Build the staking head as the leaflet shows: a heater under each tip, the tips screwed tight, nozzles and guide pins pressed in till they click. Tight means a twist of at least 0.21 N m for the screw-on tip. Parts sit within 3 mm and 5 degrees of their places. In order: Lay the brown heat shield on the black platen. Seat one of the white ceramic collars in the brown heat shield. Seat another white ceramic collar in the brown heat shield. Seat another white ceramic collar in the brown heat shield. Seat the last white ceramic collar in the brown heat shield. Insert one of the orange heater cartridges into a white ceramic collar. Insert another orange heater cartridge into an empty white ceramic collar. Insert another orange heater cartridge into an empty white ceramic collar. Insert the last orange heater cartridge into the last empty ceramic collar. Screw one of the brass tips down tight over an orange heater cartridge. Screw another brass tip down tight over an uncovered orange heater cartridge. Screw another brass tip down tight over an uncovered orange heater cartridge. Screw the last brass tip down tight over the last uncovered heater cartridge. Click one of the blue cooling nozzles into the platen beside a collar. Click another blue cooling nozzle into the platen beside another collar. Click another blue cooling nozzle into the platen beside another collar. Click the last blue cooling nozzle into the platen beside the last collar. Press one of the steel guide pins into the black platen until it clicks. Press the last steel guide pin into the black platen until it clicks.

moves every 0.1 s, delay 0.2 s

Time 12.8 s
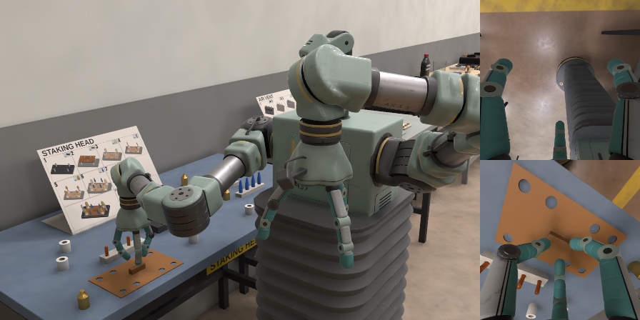C517 R426663548500600501437500423034t500475647i522513647m478512646e469607494 L529584414500600501401500514142t500582647i571459647m429459647e597541422

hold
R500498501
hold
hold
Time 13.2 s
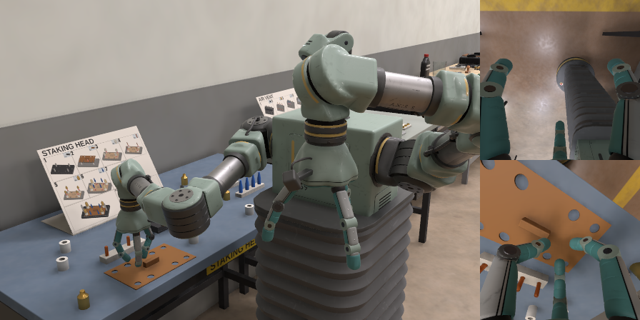C517 R426664548500600500437500423034t500475647i522513647m478512646e469607494 L529584413500600500401500514142t500582647i571459647m429459647e598541423

R510494511
R519489521
R527487529500501500500
R528490530
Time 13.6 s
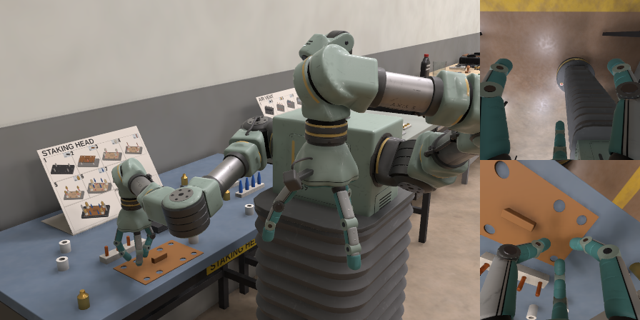C517 R427663549500600500437500422034t500475647i522513647m478512646e469606494 L529584413500600500401500514142t500582647i571459647m429459647e598541423

R522500523
R514510514
R506512507
hold
